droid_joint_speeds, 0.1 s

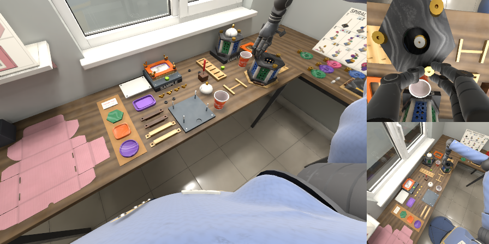R joints 109 50 -120 63 -82 17 -11, 874 -652 154, 0 -1 -100, -38 93 -1, 11, tips 0 -18 176, 15 16 177, -15 15 177. Torso joints 606. Base. Camera 128 -22 649, 55 -10 -83, -19 -98 0

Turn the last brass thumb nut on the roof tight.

[-0.13, 0.04, 0.26, -0.03, -0.12, -0.15, 1.79, 1.00, 0.000, 0.000, 0.000, 0.000, 0.000, 0.000, 0.000, 0.000, 0.000, 0.002, 0.000, 0.000, 0.00]
